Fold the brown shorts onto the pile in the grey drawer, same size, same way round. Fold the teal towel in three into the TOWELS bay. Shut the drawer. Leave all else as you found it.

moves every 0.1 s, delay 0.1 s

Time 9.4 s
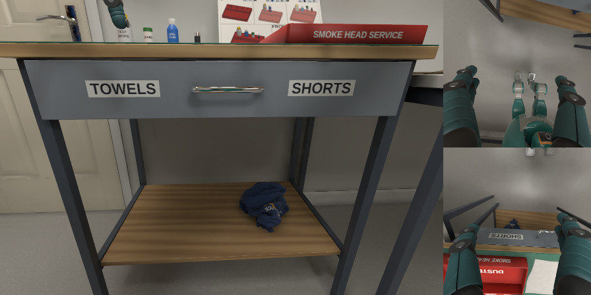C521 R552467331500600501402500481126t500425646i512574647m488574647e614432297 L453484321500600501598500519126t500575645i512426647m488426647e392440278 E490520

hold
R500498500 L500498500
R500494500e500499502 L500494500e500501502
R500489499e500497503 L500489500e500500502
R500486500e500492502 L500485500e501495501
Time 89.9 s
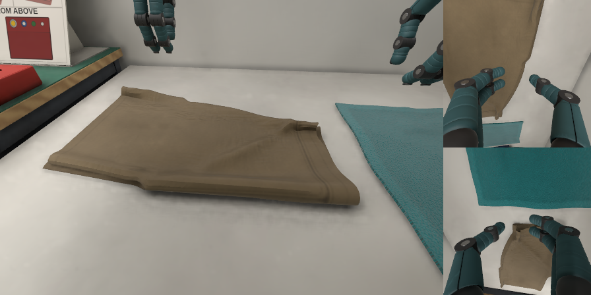C541 R571524324501599514492514401040t500471645i512528646m488528647e621462261 L478521352501599515508485599040t500529645i512472646m488472646e422468293 E506540

B497469500
B497472501
B498475501
B498479500
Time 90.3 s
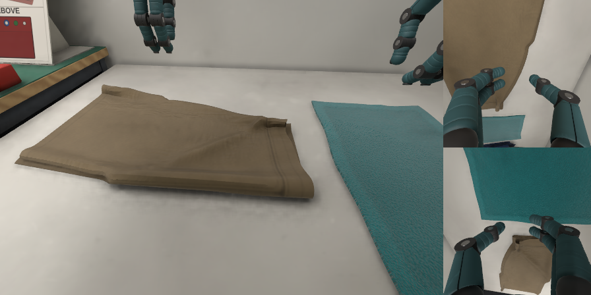C541 R571524324501599514492514401040t500471645i512528646m488528647e620462261 L478521352501599515508485599040t500529645i512472646m488472646e420468294 E506540

B498485500
B499490500
hold
hold
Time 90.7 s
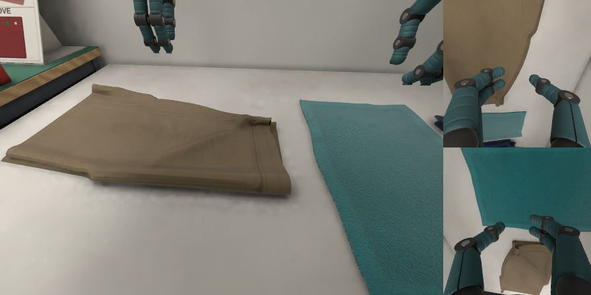C541 R571524324501599514492514401040t500471645i512528646m488528647e621463261 L478521352501599515508485599040t500529645i512472646m488472646e421468294 E506540

hold
hold
hold
R498502500500497500500t500497500i500503500m500503500 L504502496500497500500t500503500i500497500m500497500
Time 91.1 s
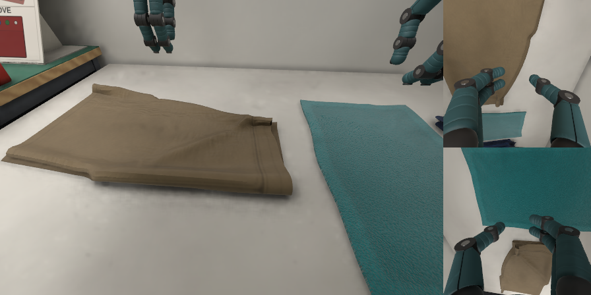C541 R571524324501599514492514401040t500471645i512528646m488528647e621462261 L478521352501599515508485599040t500529645i512472646m488472646e422468293 E506540

R494503501499493500500t500495500i500505500m500505500 L507504492500493499500t500505500i500495500m500495500
R490505501498490500500 L510506488500490498500
R487506502498487500500 L513507485500487498500
R486507502498485500500 L515508482500486498500
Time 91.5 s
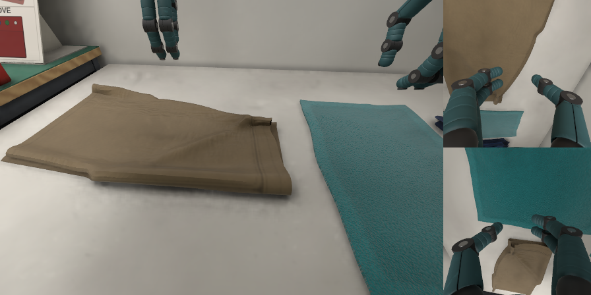C541 R567526325499599512507512401049t500466645i512532646m488532647e619464263 L483524347501599515493485599049t500534645i512467646m488468646e422470293 E506540

R486508501498485501500 L516508482500486498500
R486507501498486501500 L515508483499485497500
R486507502499486500500 L515508483499485497500
R487507502499485500500 L515508483500486498500
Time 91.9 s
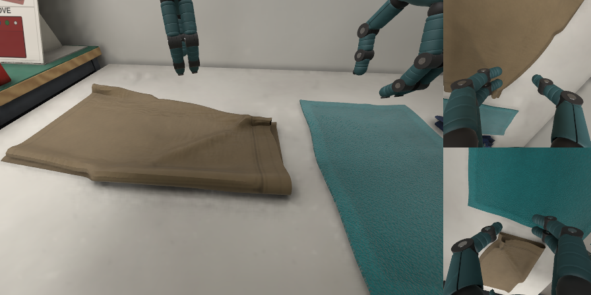C541 R561529325497600508528509405050t500466645i512533646m488533647e615466267 L490527340502599515471486595050t500534645i512467646m488467646e423473293 E506540

R487507502498485500500 L515508483500486498500
R486508502498486500500 L515508482499485498500
R486507502498486501500 L515507483499485498500
R486507502498485501500 L515508483500486498500
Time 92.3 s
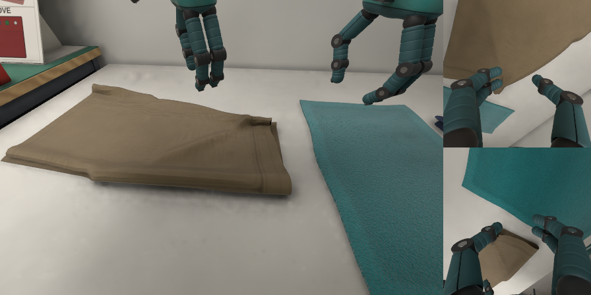C541 R556532326495600505546506412050t500466645i512533646m488533647e612468270 L495530333501599515453487587050t500534645i512467646m488467646e425476294 E506540

R486507502498485500500 L515508483500486497500
R486507502499486500500 L515508483500486497500
R486507502499486500500 L515508483500485498500
R487507502498485500500 L515508482500485498500
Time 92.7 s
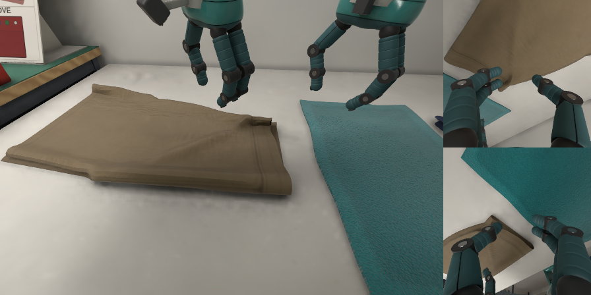C541 R549535327494600501565504424050t500466645i512533646m488533647e607471273 L502534326502599516435489575050t500534645i512467646m488467646e429480294 E506540

R486507501498485501500 L515508483500486498500
R486508501498486501500 L515508483499486498500
R486508502498486500500 L515508483499486498500
R486507502498485500500 L515508483500485497500
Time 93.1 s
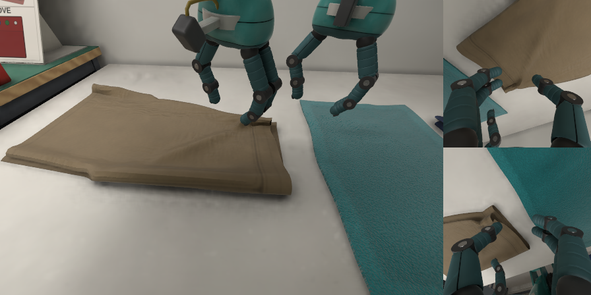C541 R543539327494600495582502443050t500466645i512533646m488533647e599473277 L510538317501599516418492557050t500534645i512467646m488467646e435485294 E506540

R486507502499485500500 L515508483500485497500
R486507502499486500500 L515508483500486498500
R486507502498486500500 L515508483500486498500e513506499
R486507502498485501500 L515508482500486498500e514507498
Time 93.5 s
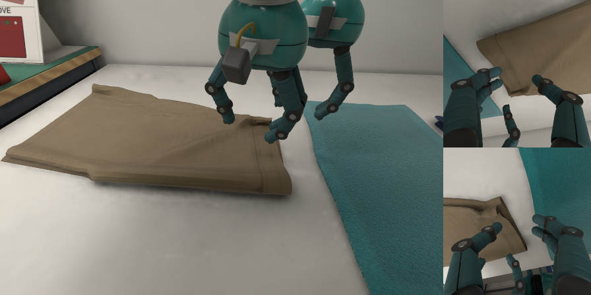C541 R537542328496600492591501460050t500466645i512533646m488533647e593475280 L516541311502599517409495540050t500534645i512467646m488467646e439488293 E506540

R486507502498485501500 L515507483500486498500
R486507502499486500500 L515508483500485497500
R486508501499486500500 L515508484500486497500
R489506501499489500500 L512506487499489498500
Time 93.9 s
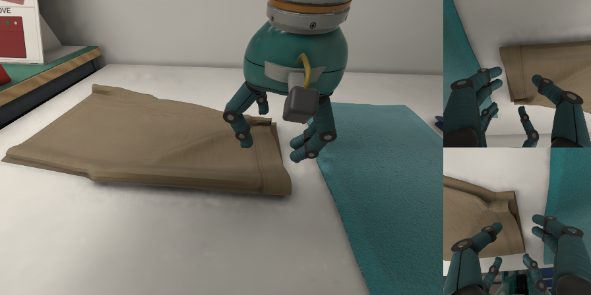C541 R530545329498599487599500484050t500466645i512533646m488533647e584477283 L523545302502598517401499517050t500534645i512467646m488467646e447494292 E506540

R492504501499492500500 L508504490499492499500
L504502495500496500500
R499501500500499500500
hold
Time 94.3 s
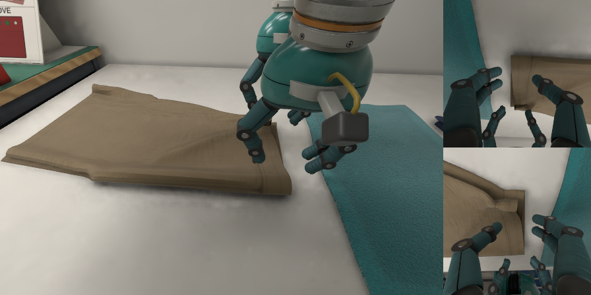C541 R528546329499599486600500491050t500466645i512533646m488533647e580478283 L526546300501599517400500509050t500534645i512467646m488467646e450495291 E506540

R500500500
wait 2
R500507501 L499507499
R500515502 L499515498500499499500
R499518502 L499519497
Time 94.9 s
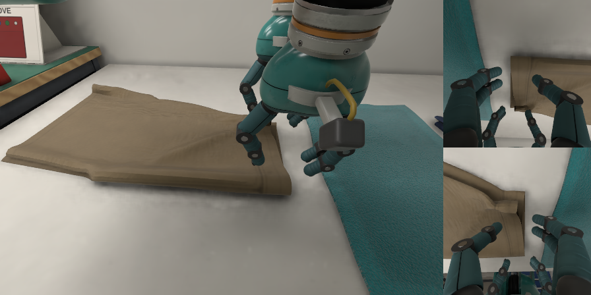C541 R528550329499599486600500491050t500466645i512533646m488533647e579480283 L525550299502599517400500509050t500534645i512467646m488467646e449497290 E506540

R499515502 L499516497
R500509501 L500509498
R501504500
L500500500
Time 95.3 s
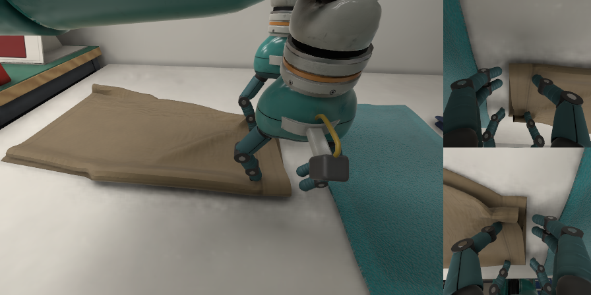C541 R528554330499599486600500491050t500466645i512533646m488533647e578482283 L525554299502599517400500508050t500534645i512467646m488467646e449499289 E506540

hold
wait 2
R500500500 L500501500
R500502500 L500502501
R499503500 L500503501
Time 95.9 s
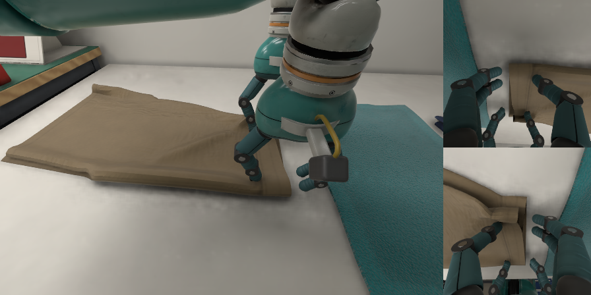C541 R528554330499599486600500491050t500466645i512533646m488533647e578482283 L525554299502599517400500508050t500534645i512467646m488467646e448500289 E506540

R499504499 L500503500
R500503499 L500503500
R500503500 L500503501
R500503500 L500503501
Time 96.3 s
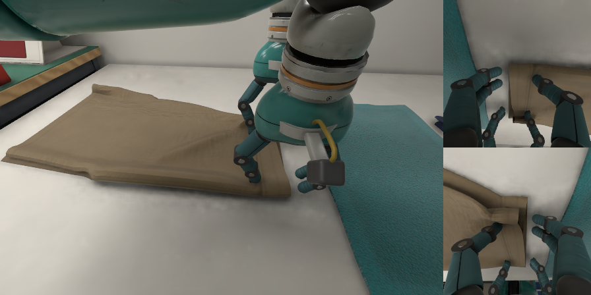C541 R528556329499599486600500491050t500466645i512533646m488533647e578483283 L525555299502599517400500508050t500534645i512467646m488467646e448500289 E506540

R500504499 L500503500
R500504499 L500503500
R500504499499500500500 L500503501
hold
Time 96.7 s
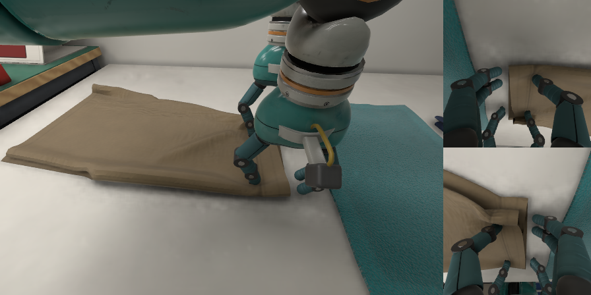C541 R528557329499599487600500491050t500466645i512533646m488533647e578483283 L525557299502599517400500508050t500534645i512467646m488467646e448501289 E506540

R500504499 L500502500
L500502500t500500501
Rt500499501 L500502501
Ri500500501 L500502501
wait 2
Rt500505500i500495500m500495500 Lt500495500i500505500m500504500
R500503499
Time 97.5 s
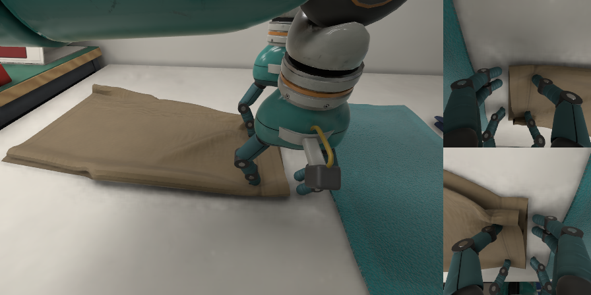C541 R528557330498599486600500491049t500466645i512533646m488533647e578484283 L525557299501599517400500508050t500534646i512467646m488467646e449501289 E506540

Rt500505500m500495500 Lt500495500m500504500
R501503500t500505500i500495500m500495500 Lt500495500i500505500m500504500
Rt500505500i500495500m500495500 Lt500495500m500504500
Rt500505500i500495500m500495500 L501502500t500495500i500505500m500504500
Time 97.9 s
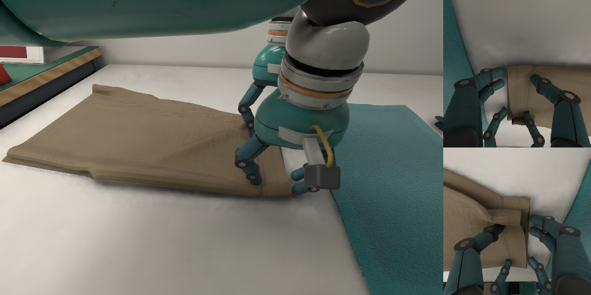C541 R528557329498599486600501491041t500470645i512529646m488527647e578484283 L525557299501598517400500508042t500531646i512472646m488471646e449501289 E506540

Rt500505500i500495500m500495500 Lt500495500i500504500m500504500
Rt500505500i500495500m500495500 Lt500495500i500504500m500504500
Rt500505500i500495500m500495500 Lt500495500i500504500m500504500
Rt500505500i500495500m500495500 Lt500495500i500504500m500504500
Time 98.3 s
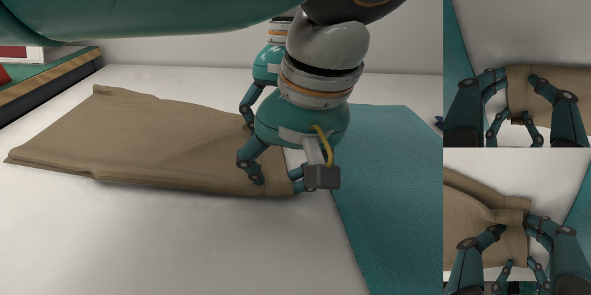C541 R528557329498599486600501491032t500474645i512523647m488521647e578484283 L525557299501598517400500508033t500527646i512477646m488476646e449501289 E506540

Rt500501500i500495500m500495500 Lt500495500i500504500m500504500
Ri500495500m500495500 Lt500495500i500504500m500504500
R502504499i500494500m500494500 Lt500499499i500505500m500504500
Ri500494500m500494500 Li500505500m500504500
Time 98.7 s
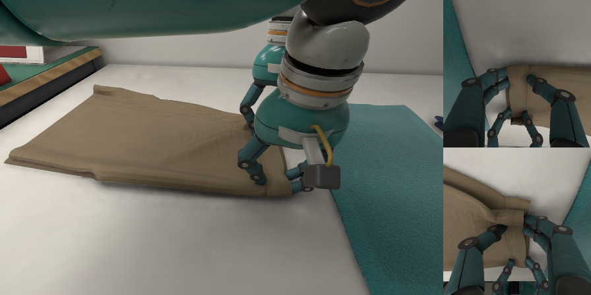C541 R528557329498599486600501491026t500475646i512519647m488516647e578484283 L525557299501598517400500508026t500524646i512482647m488481646e449500289 E506540

Rt500501500i500494500m500494500 Li500505500m500504501
Rt500501500i500493499m500493499 Lt500500501i500505500m500504500
Ri500493499m500493499 Lt500501501i500506500m500505500
R500503500i500493499m500493499 L500503500i500506500m500506500
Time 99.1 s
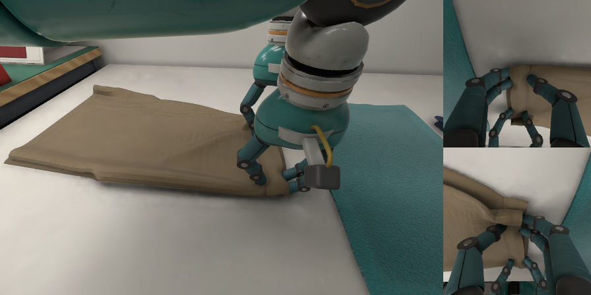C541 R528557329498599486600501491022t500473646i512515647m488510647e578484283 L525557299502598517400500508022t500525645i512486647m488485647e449501289 E506540

Ri500493499m500494499 Li500506500m500505500
R500504500i500493499m500494499 L500503500i500507499m500505500
Ri500493499m500494499 Li500507499m500506500
Rt500501500i500493499m500494500 Li500507499m500506500
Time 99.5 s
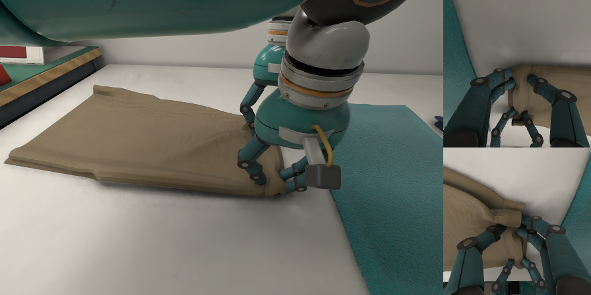C541 R528557329498599486600501491018t500473646i512511647m488505647e578484283 L525557299502598517400500508018t500526646i512492647m488491647e449501289 E506540

Ri500493499 Li500507500m500506500
R500503500i500493499 Li500506499m500507499
Ri500492499 L499503500t500493498i500505497m500506497
Ri500494499 Lt500482494i500511493m500513493
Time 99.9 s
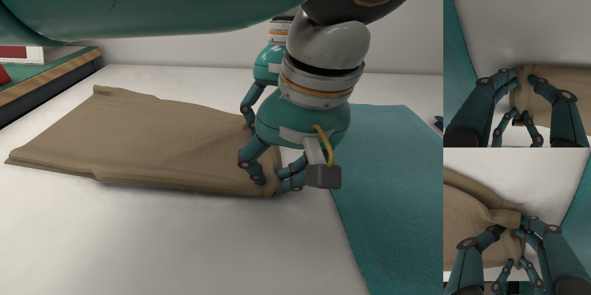C541 R528556329498599486600500491015t500473646i512507648m488502648e578483283 L525557299502598517400500508013t500527646i512497647m488496648e449501289 E506540

Rt500512496i500490495m500491495 L499503500500500500500t500473490i500517490m500518490
Rt500522492i500483491m500484491 Lt500475489i500517490m500517490
Rt500528488i500479487m500480488 Li500517491m500514492
Rt500523490i500484490m500483490
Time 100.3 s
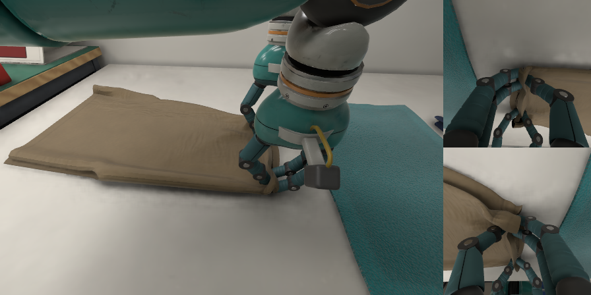C541 R528557329498599486600500491003t500478644i512501645m488497645e578484283 L525557300501598518400500508000t500519644i512500645m488502643e449501289 E506540

R501503500
Ri500486492 L500503499
R501504500
L500504500
hold
L501503499
hold
R502505500
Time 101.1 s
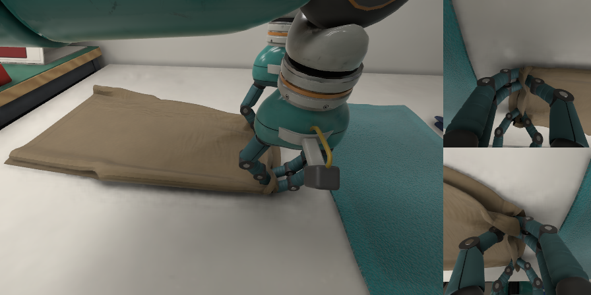C541 R528557329498599486600501491001t500480643i512498644m488497645e578484283 L525557300501598518400500508000t500519644i512500645m488503643e449501289 E506540

R502504500
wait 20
R502500500 L501500499
R504496500 L502495499
R505490501 L504489499
R505484501501500499500 L505484498
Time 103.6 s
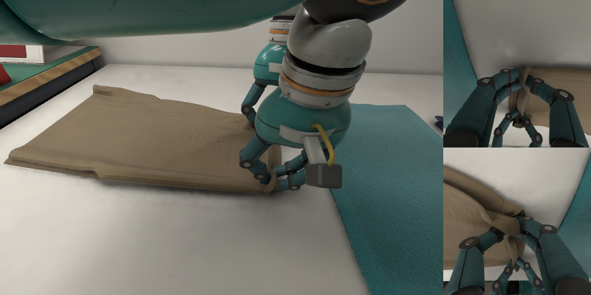C541 R529555329498599485600500491000t500480643i512498644m488497645e579482283 L526555299501598518400500508000t500518644i512501645m488503643e450499289 E506540

R507484500 L507484498
R509486499 L509486497499501500500
R512489500 L512489497
R514490500 L514491497
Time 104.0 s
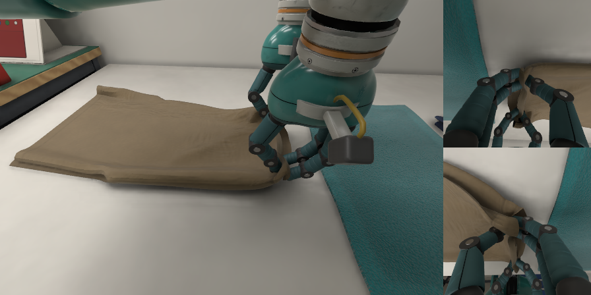C541 R531549329499599487600500491000t500480643i512498644m488497645e582479283 L528549299502598517400500509000t500518644i512501645m488503643e452497290 E506540

R516491499 L515491497
R516490499 L516490497
R516490499 L516491497
R516490500 L516491497
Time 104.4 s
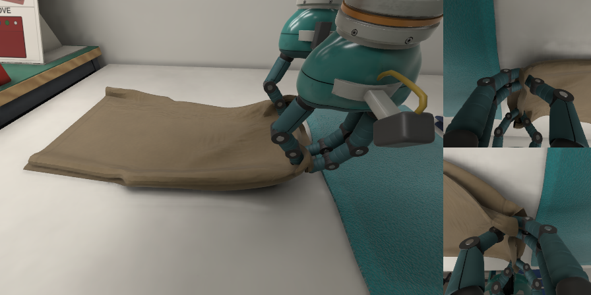C541 R537545328499599486600500491000t500480643i512498644m488497645e588477281 L535545298502598517400500509000t500518644i512501645m488503643e458494290 E506540

R516491500 L516491497
R516491500 L516491497
R516490499t500521491 L516491497
R516490499 L515491497
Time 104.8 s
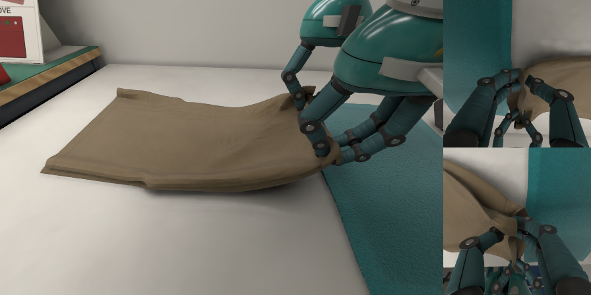C541 R545540328499599486600500491000t500481643i512497644m488497645e595473279 L542540298502598517400500509000t500518644i512501645m488503643e467491289 E506540

R513492500 L512492497
R509495500 L509495497
R505497501 L505498498
hold
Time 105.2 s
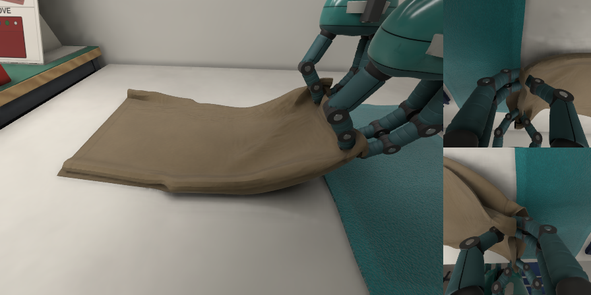C541 R549537327499599486600500491000t500481643i512497644m488497645e598472278 L547537297502598517400500509000t500518644i512501645m488503643e471489288 E506540

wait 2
R500500501
R498498501 L498498499
R494495502 L494495499
R489491502 L490491500
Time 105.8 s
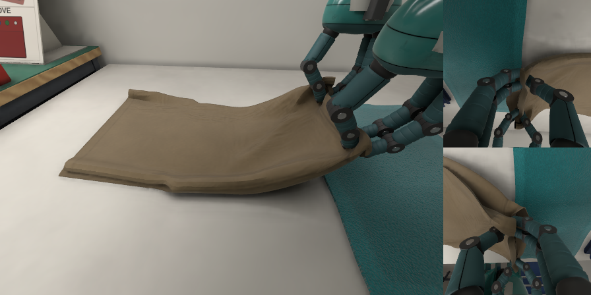C541 R549537327499599486600500491000t500481643i512497644m488497645e597472278 L546537297502598517400500509000t500518644i512501645m488503643e470489289 E506540

R485487502 L485488500
R482485502 L482485500e483492508
R481484502 L481484500e481484510
R481484502 L481484500e481479510
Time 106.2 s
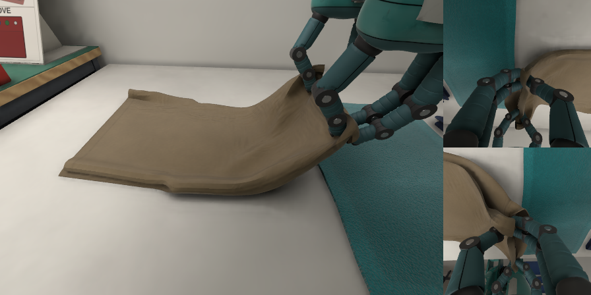C541 R543531327499599486600500491000t500481643i512497644m488497645e593469280 L540531297502598517400500509000t500518644i512501645m488503643e463485292 E506540

R481484502 L481485501e481477509
R481485502 L481485501e482481507
R481484502t500521491 L481484501e483487505
R481484502 L482484501e483487505
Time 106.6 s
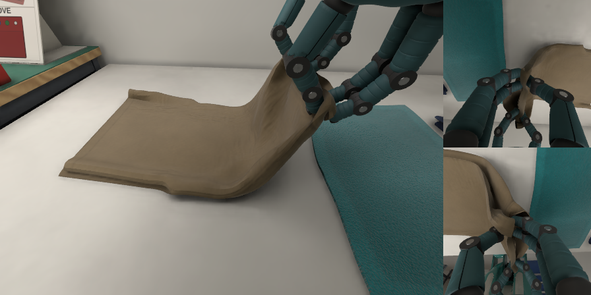C541 R536525328499599486600500491000t500481643i512497644m488497645e588466282 L533525298502598517400500509000t500518644i512501645m488503643e457478295 E506540

R481484502 L482484500e482481505
R481484502 L481485500e482481504
R481483502 L482484501e483486502
R481485502 L481486501
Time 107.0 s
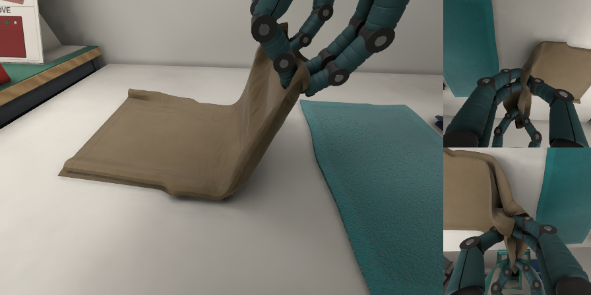C541 R526517328499599486600500491000t500481644i512497644m488497645e580462285 L524517298502598517400501509000t500518644i512501645m488503643e447470297 E506540

R480485502 L480486501e482488501
R479487502 L480488501e480482500
R478489502 L479489501e479482499
R477490502 L478490501
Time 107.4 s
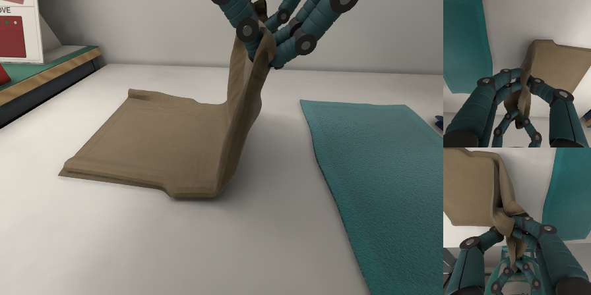C541 R519512328499599486600500491000t500481644i512497644m488497645e574460286 L516512299502599517400501509000t500518644i512501645m488503643e441465297 E506540

R477491502 L477491501
R478491503 L478491501
R478491502 L478491501
R477491502 L477491501
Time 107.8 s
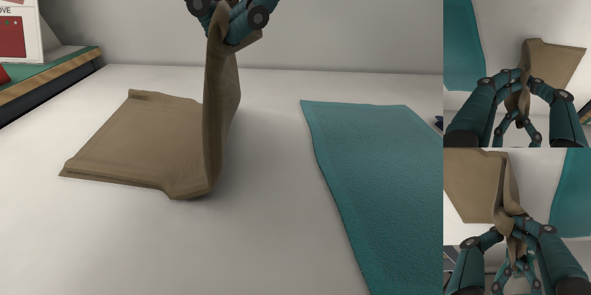C541 R508507329499599486600500491000t500481644i512497644m488497645e562457286 L505507299502599517400501509000t500518644i512501645m488503643e428461295 E506540

R477490503 L477491501
R477490503 L477491501
R478490503 L478491501
R481492502 L481492500500500501500
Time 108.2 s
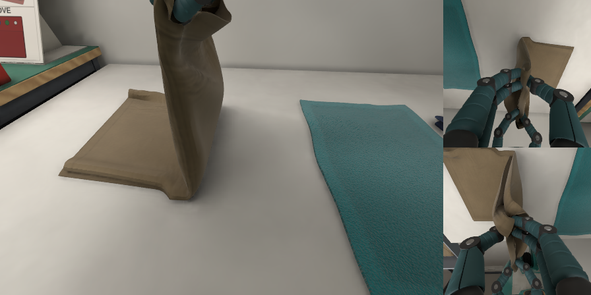C541 R498503330499599486600500491000t500481644i512497644m488497645e550454285 L495503300502599517400501509000t500518644i512501645m488503643e419459292 E506540

R485494502 L485494500
R491496502 L490496500
hold
R500500501
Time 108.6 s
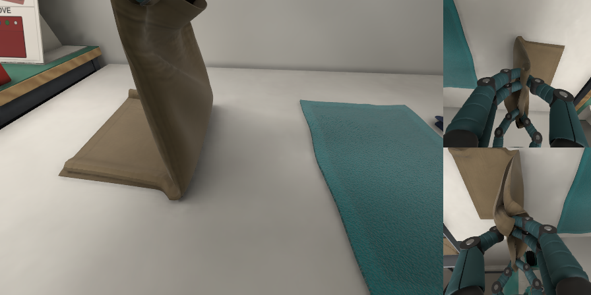C541 R492501330499599486600500491000t500481644i512497644m488497645e544453284 L490501300502599517400501509000t500518644i512501645m488503643e415458291 E506540

hold
hold
hold
hold
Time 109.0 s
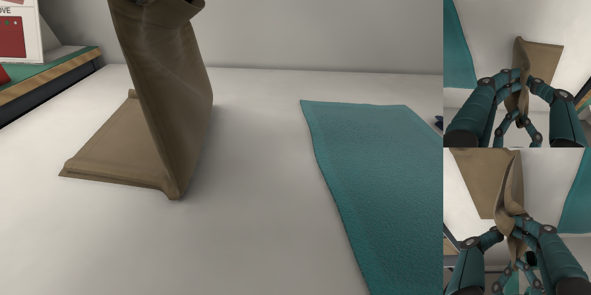C541 R492501330499599486600500491000t500481644i512497644m488497645e544453284 L490501300502599517400500509000t500518644i512501645m488503643e414458291 E506540

hold
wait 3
L501500500 B500501500
R503500502 L502500500 B500502500
R504500501 L503500500 B500503500
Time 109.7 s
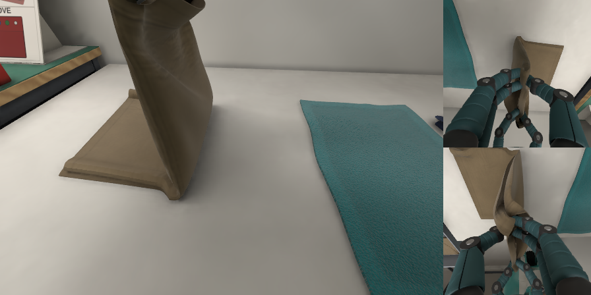C541 R492501330499599486600500491000t500481644i512497644m488497645e544453284 L490501300502599517400500509000t500518644i512501645m488503643e415458291 E506540

R505500501 L504500499 B500504500
R506500501 L506500499 B500505500
R507500500 L507500499 B500506500
R508500500 L508500498 B500507500
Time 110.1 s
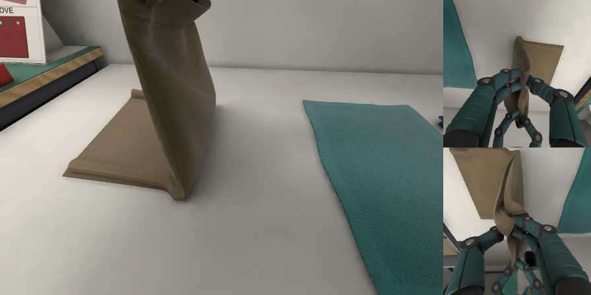C541 R495501330499599486600500491000t500481644i512497644m488497645e547453284 L492501300502599517400500509000t500518644i512501645m488503643e417458292 E506540

R509500500 L509500498 B500509500
R510500500 L510500499 B500510500
R511500500 L510500499 B501510500
R512500500 L511500498 B501511500
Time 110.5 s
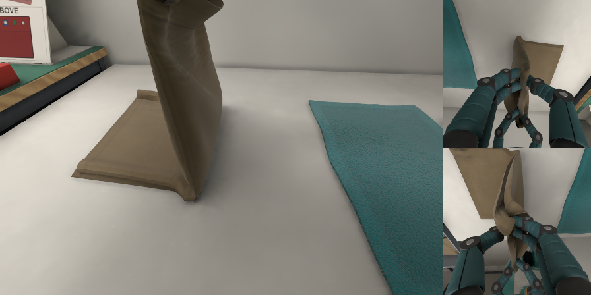C541 R498501329499599486600500491000t500481644i512497644m488497645e552453285 L496501300502599517400500509000t500518644i512501645m488503643e421458293 E506540

R513500500 L513500498 B500512499
R514500499 L514500498 B500513499
R514499498 L515500497 B500514500
R515500499 L515500498 B500515500
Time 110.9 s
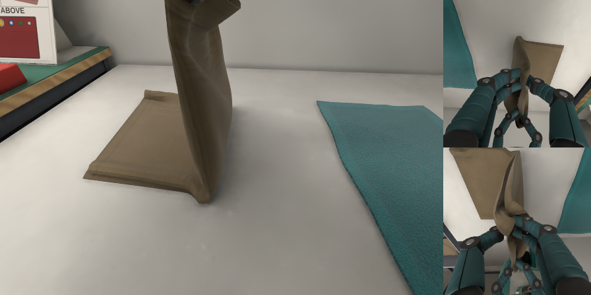C541 R504501329499599487600500491000t500481644i512497644m488497645e559453286 L502501299502599517400500509000t500518644i512501645m488503643e427458295 E506540

R516501499 L516500498 B500515500
R517500499 L516500498 B500515500
R517499499 L517500498 B500516500
R517500499 L518500497 B501516500
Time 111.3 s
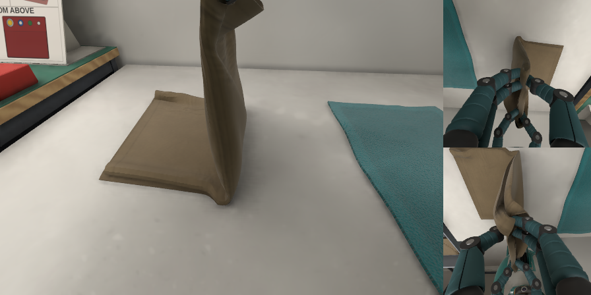C541 R511501328499599486600500491000t500481644i512498644m488497645e566453286 L509501298501599517400500509000t500518644i512501645m488503643e434457296 E506540

R517500499 L517500497 B501517500
R518500499 L518500498 B500517499
R518500498 L518500498 B500517499
R518500498 L518500497 B500516500
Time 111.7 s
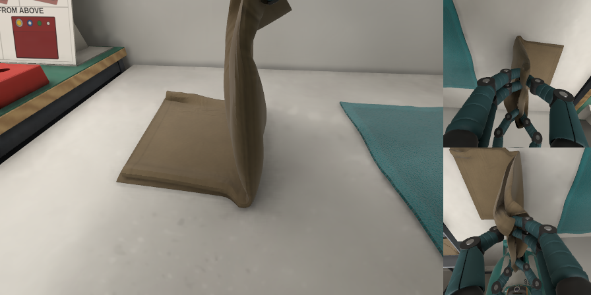C541 R518501327499599486600500491000t500481644i512498644m488497645e574454285 L516501298501599517400500509000t500518644i512501645m488503643e441457296 E506540

R518500499 L518500497 B500517500
R518501499 L518500498 B500517500
R517500499 L518500498500499499500 B501517500
R516500499 L517500497 B501516500
